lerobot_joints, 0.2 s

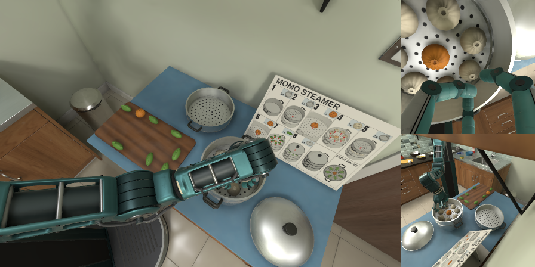R joints 10 49 59 26 -100 108, 617 -85 146, -9 -22 -97, -37 -90 24, 25, tips 0 5 138, 25 14 153, -25 15 153. Torso joints 706. Base. Camera 437 -174 739, 23 44 -87, 90 -44 1
{"j1.pos": 10.4, "j2.pos": 48.6, "j3.pos": 58.9, "j4.pos": 26.0, "j5.pos": -100.2, "j6.pos": 108.5, "grip.pos": 17, "thumb_x.pos": 0.0, "thumb_y.pos": 4.6, "thumb_z.pos": 137.8, "index_x.pos": 24.8, "index_y.pos": 14.3, "index_z.pos": 152.8, "middle_x.pos": -25.1, "middle_y.pos": 14.5, "middle_z.pos": 152.7, "t1.pos": 706.4, "forward.pos": 0.0, "left.pos": 0.0, "turn_left.pos": 0.0}

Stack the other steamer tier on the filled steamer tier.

{"j1.pos": 9.7, "j2.pos": 48.2, "j3.pos": 64.6, "j4.pos": 27.8, "j5.pos": -104.1, "j6.pos": 105.0, "grip.pos": 21, "thumb_x.pos": 0.0, "thumb_y.pos": -23.1, "thumb_z.pos": 152.2, "index_x.pos": 21.6, "index_y.pos": 12.6, "index_z.pos": 152.5, "middle_x.pos": -22.4, "middle_y.pos": 12.5, "middle_z.pos": 152.4, "t1.pos": 706.5, "forward.pos": 0.3, "left.pos": 0.0, "turn_left.pos": 0.0}
